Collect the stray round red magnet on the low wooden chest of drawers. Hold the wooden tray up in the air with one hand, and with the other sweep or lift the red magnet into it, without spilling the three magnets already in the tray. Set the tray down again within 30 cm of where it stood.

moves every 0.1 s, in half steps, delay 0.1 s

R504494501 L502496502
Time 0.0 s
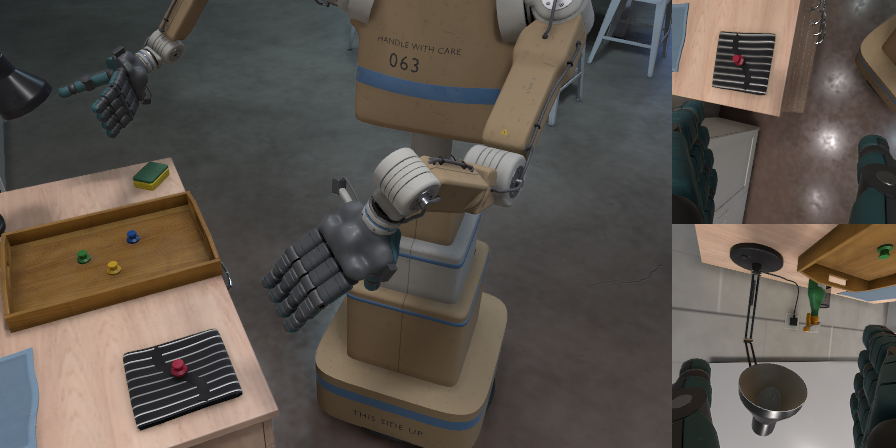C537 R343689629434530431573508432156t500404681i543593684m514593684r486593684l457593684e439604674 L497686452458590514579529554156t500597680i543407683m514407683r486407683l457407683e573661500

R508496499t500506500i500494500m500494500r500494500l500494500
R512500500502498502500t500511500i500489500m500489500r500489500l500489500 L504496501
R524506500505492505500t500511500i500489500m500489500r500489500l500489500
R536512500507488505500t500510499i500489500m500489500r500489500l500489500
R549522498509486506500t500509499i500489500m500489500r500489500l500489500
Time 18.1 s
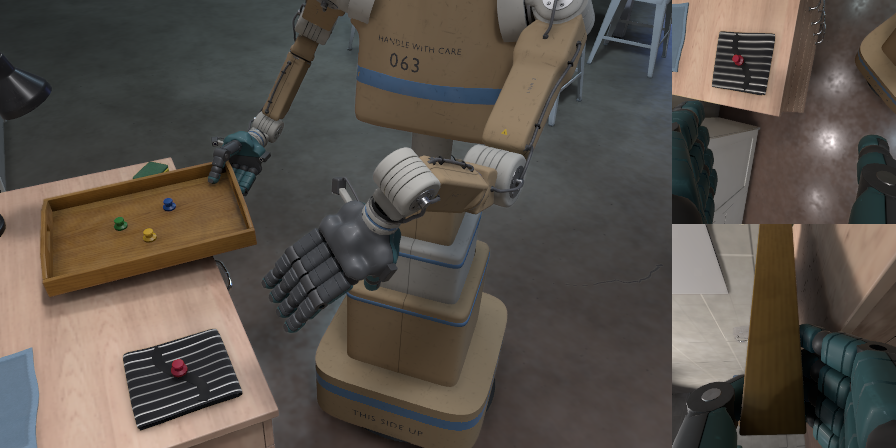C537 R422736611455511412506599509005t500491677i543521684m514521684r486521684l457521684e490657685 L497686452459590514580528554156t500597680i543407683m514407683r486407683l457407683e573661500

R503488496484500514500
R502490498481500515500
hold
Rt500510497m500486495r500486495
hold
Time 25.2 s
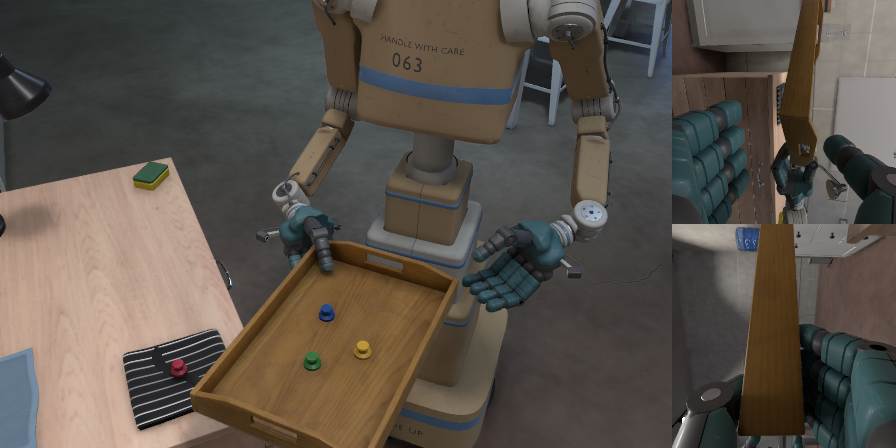C537 R495728513533500405499600500007t500489679i543521684m514521684r486521684l457521684e510692640 L575724503411517457485401493086t500558680i543446684m514446684r486446684l457446684e653678604

L442486472
L440488472498504498500
L439492474t500497500i500502500m500502500r500502500l500502500
L441496476t500495500i500505500m500505500r500505500l500505500
L445500477t500495500
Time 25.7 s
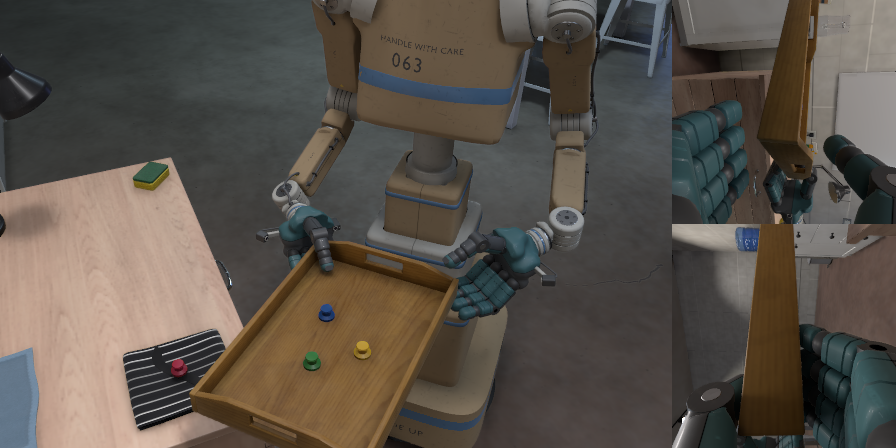C537 R495728513532500405499600500007t500489679i543521684m514521684r486521684l457521684e510692640 L559721495410517460484401496086t500557680i543446684m514446684r486446684l457446684e640687598

L453502480t500495500i500505500m500505500r500505500l500505500
L460506483t500495500i500505500m500505500r500505500l500505500
L470510487t500495500i500505500m500505500r500505500l500505500
L477512490t500495500i500505500m500505500r500505500l500505500
L485510495t500495500i500505500m500505500r500505500l500505500
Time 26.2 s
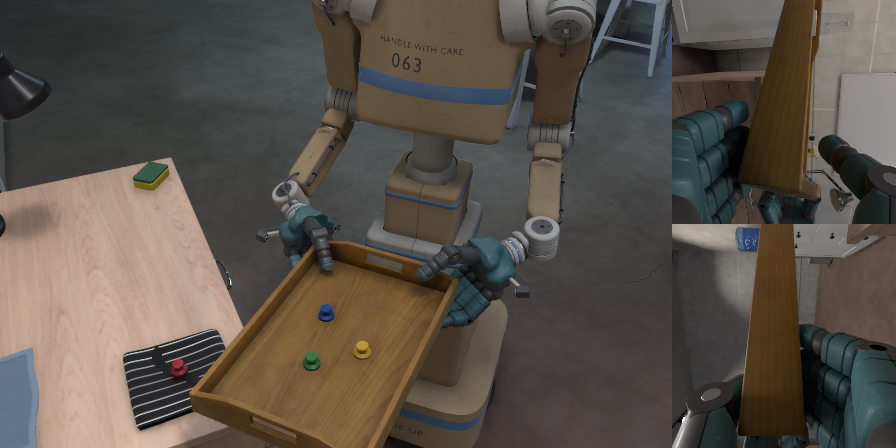C537 R495728513532500405500600500007t500489679i543521684m514521684r486521684l457521684e510692640 L546723489410517460484401496072t500551680i543453684m514453684r486453684l457453684e627692593

L488506498t500495500i500506500m500506500r500506500l500506500
Lt500495500i500506500m500506500r500506500l500506500
L500500500t500495500i500506500m500506500r500506500l500506500
Lt500495500i500506500m500506500r500506500l500506500
Lt500495500i500506500m500506500r500506500l500506500
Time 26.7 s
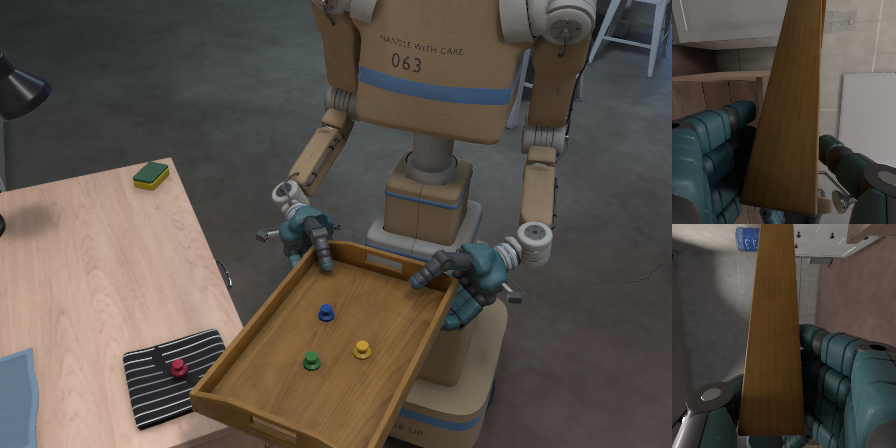C537 R495728513533500405500600500007t500489679i543521684m514521684r486521684l457521684e510692640 L543725488410517460483401496058t500545680i543461684m514461684r486461684l457461684e624693592

Lt500495500i500506500m500506500r500506500l500506500
Lt500495500i500506500m500506500r500506500l500506500
Lt500495500i500506500m500506500r500506500l500506500
Lt500495500i500506500m500506500r500506500l500506500
Lt500495500i500506500m500506500r500506500l500506500
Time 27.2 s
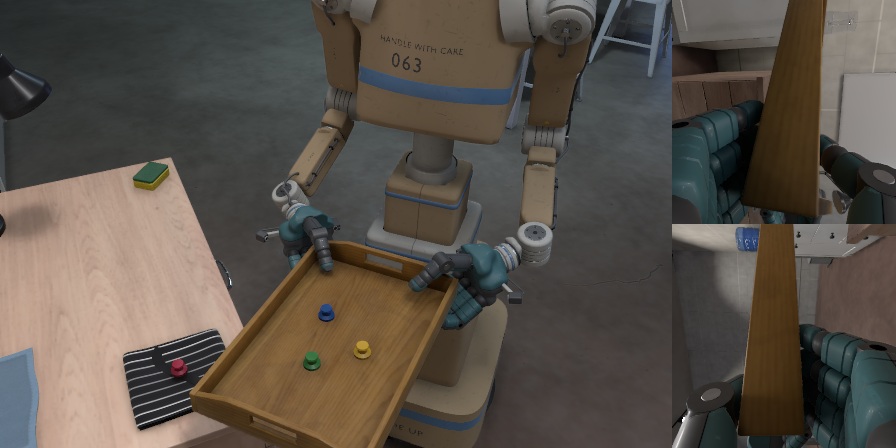C537 R495728513533500405500600500007t500489679i543521684m514521684r486521684l457521684e510692640 L543725488410517460483401496043t500539681i543470684m514470684r486470684l457470684e624693592

Lt500495500i500506500m500506500r500506500l500506500
Lt500495500i500506500m500506500r500506500l500506500
Lt500495500i500506500m500506500r500506500l500506500
Lt500495500i500506500m500506500r500506500l500506500
Lt500495500i500506500m500506500r500506500l500506500
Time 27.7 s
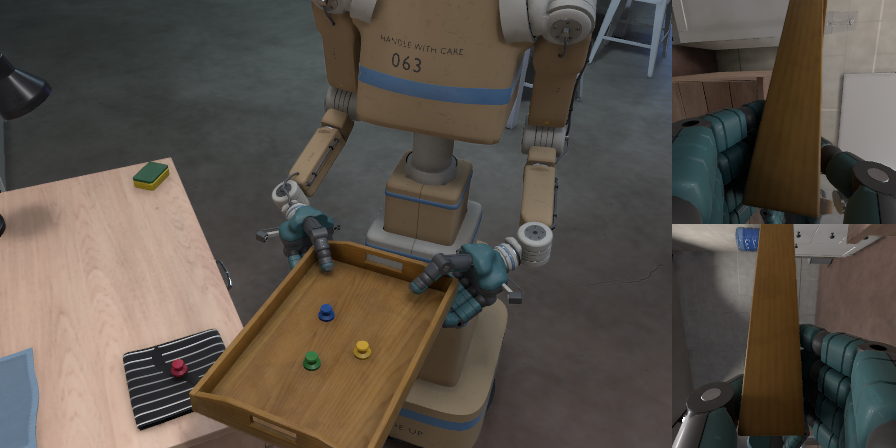C537 R495728513533500405500600500007t500489679i543521684m514521684r486521684l457521684e510692640 L543726488410517460483401496028t500533681i543479684m514479684r486479684l457479684e624693592

Lt500495500i500506500m500506500r500506500l500501500
Lt500495500i500507499m500507499r500501499l500499499
Lt500495500i500507499m500507499
Lt500495500
Lt500495500
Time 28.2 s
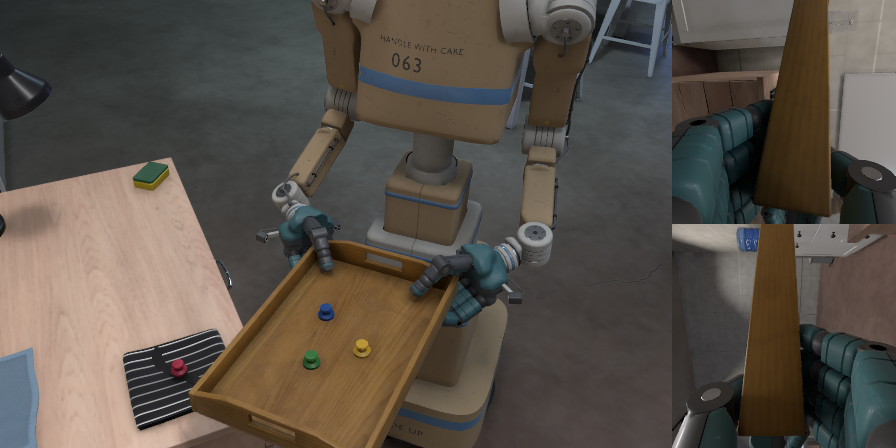C537 R495728513533499405501600499007t500489679i543521684m514521684r486521684l457521684e510692640 L543726488410517460483402496016t500527680i543485684m514485684r486485684l457485684e624693592

Lt500495500
Lt500495500
Lt500495500
Lt500495500i500501500m500501500
L502496502500500502500t500494497i500504498m500504498r500504498l500504498
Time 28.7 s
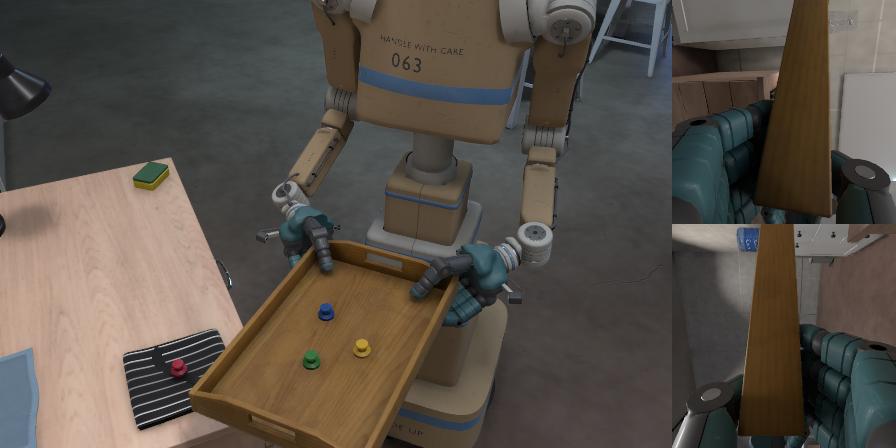C537 R495728513533499405501600499006t500489679i543521684m514521684r486521684l457521684e510692640 L543726488410517460483402496010t500520680i543485684m514485684r486485684l457485684e624693592

R504492501489500502500 L502496502499500504500t500488494i500507497m500508497r500508497l500508497
R504490501491500503500 L502498502499500506500t500483492i500510497m500512496r500511496l500511496
R504492501497498504500 L500498502498500510500t500485493i500510496r500511496l500511496
R504492501501500506500 L500500500498500514500m500511496
R504492501503500507500 L500500500497502516500r500511496l500511496
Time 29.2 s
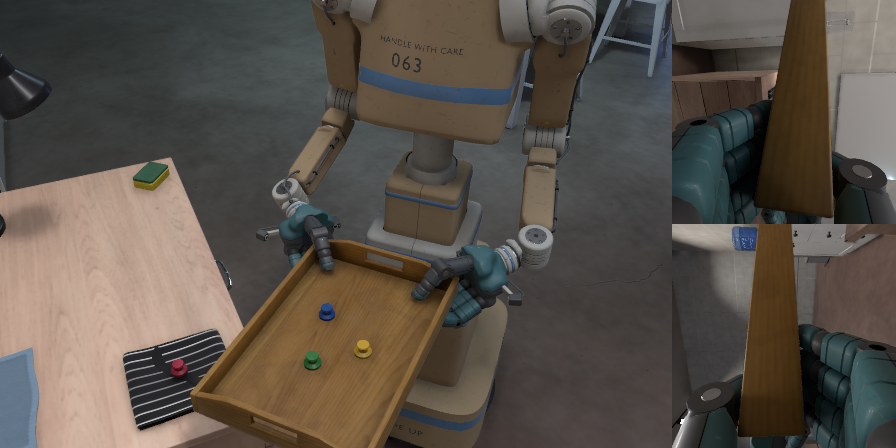C537 R495727513533503406499600503005t500489679i543520683m514520683r486520683l457520683e510692641 L544726488410514460486401496004t500515678i543486683m514486683r486486683l457486683e625693591

R504492501505500505500 L500496500495500517500
R502494500504500503500 L500494500493500517500t500487495i500511496
R502496502500500500500
L498490502492500511500
R499496504498500500500
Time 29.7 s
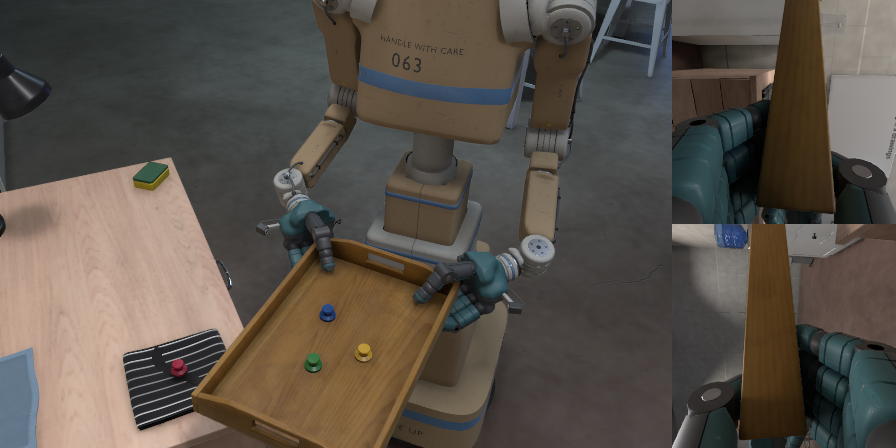C537 R495727513532512406494599511004t500489679i543518683m514518683r486518683l457518683e512691642 L544728488409508460493400496004t500514677i543484684m514484684r486484684l457484684e625693589

Lt500489496m500513495r500513495l500513495
hold
R502500502512500500500t500508497i500492497m500492497r500492497l500491496
R502498500t500503499i500497499m500497499r500497499l500497499
R502494502504500499500t500499500i500501500m500501500r500501500l500501500
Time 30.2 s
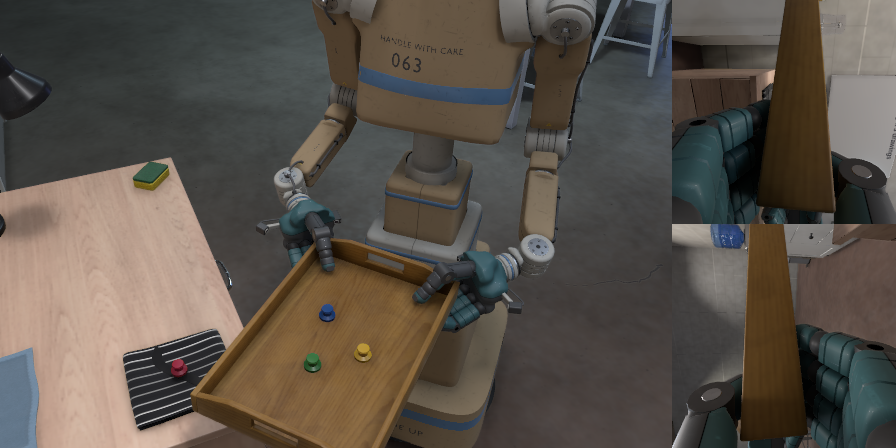C537 R495727513532516407494599515004t500489679i543518683m514518683r486518683l457518683e513691642 L544728488409508460493400495004t500514677i543484684m514484684r486484684l457484684e625693589

Rt500499500i500502500m500502500r500502500l500502500
R500494502t500498500i500502500m500502500r500502500l500502500 Lt500490497i500513495
R500494502t500498500i500502500m500502500r500502500l500502500
R502494502t500492500i500505500m500505500r500506500l500506500
R502494502t500484501i500510500m500510500r500512500l500511500
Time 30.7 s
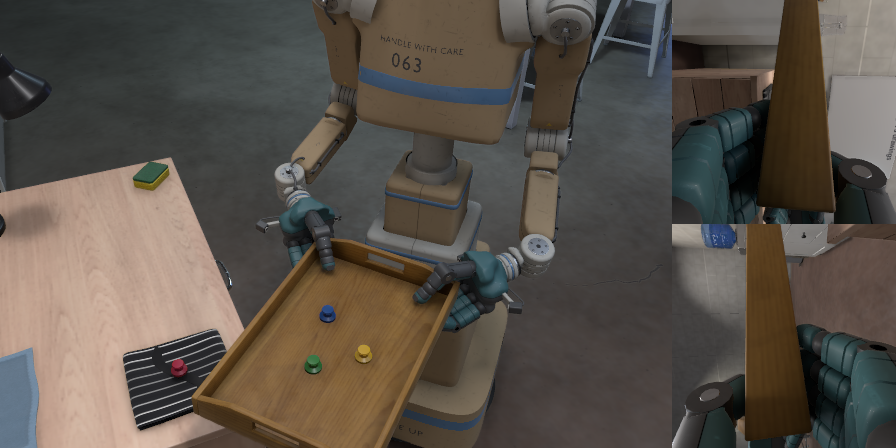C537 R495726513532518407494598517009t500486679i543521683m514521683r486521683l457521683e513691643 L544728488409509460493400495004t500514677i543484684m514484684r486484684l457484684e625693589

R500492502t500479501i500515500m500515500r500515500l500518499
Rt500477501i500517500m500517500r500517500l500519500
R502494502t500477500i500518500m500518500r500518500l500518500
Rt500477500i500518500m500518500r500518500l500518500
R502494500i500512500m500512500r500512500l500512500 Lt500491497i500514494m500514494r500514494l500514494
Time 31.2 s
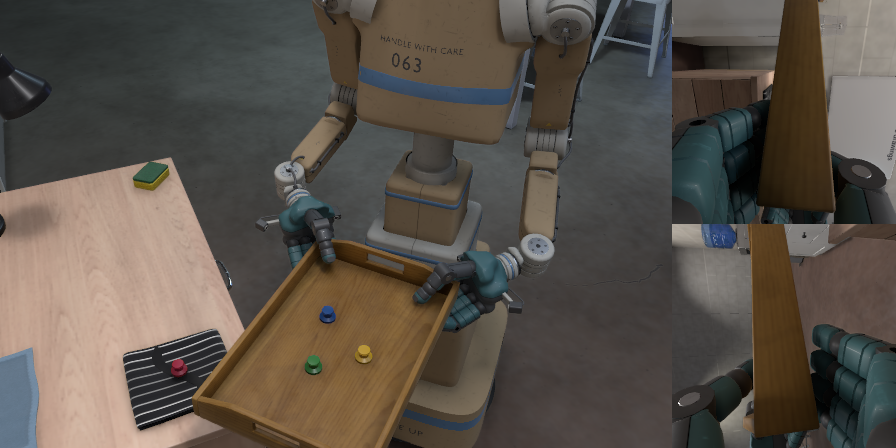C537 R495725513533518407494598517053t500463681i543542684m514542684r486542684l457542684e513691643 L544728488409509460492400495004t500514677i543484684m514484684r486484684l457484684e625693589

R500494500i500505500m500505500r500505500l500505500
R500494502i500499500m500499500r500499500l500499500
hold
R502496502t500498500i500499500m500499500r500499500l500499500
Lt500492498
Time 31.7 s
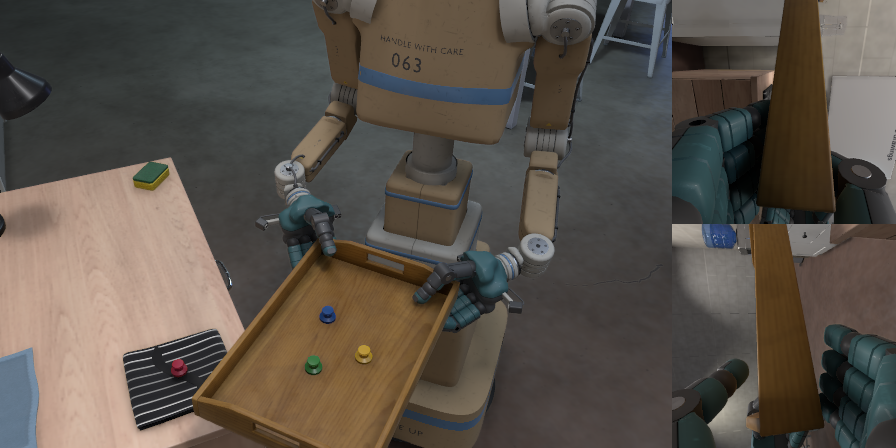C537 R495724513533518407494598517079t500447680i543551684m514551684r486551684l457551684e513691643 L544728488409509460492400495004t500514677i543484684m514484684r486484684l457484684e625693589

hold
hold
hold
R500500502
R498500502
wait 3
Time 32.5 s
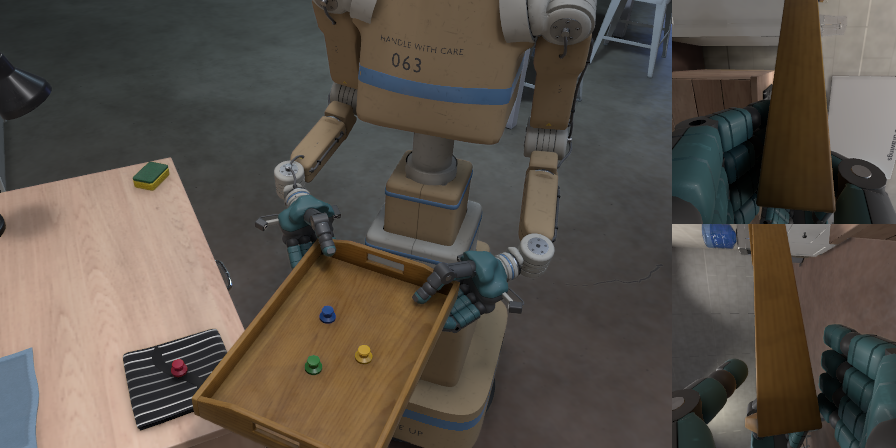C537 R495725513533518407495598517079t500446680i543552684m514552684r486552684l457552684e513691643 L544728488409509460492400495004t500514678i543484684m514484684r486484684l457484684e625693589

R499496504
R494492509
R485490518
R475488528
R463486543
R453486553
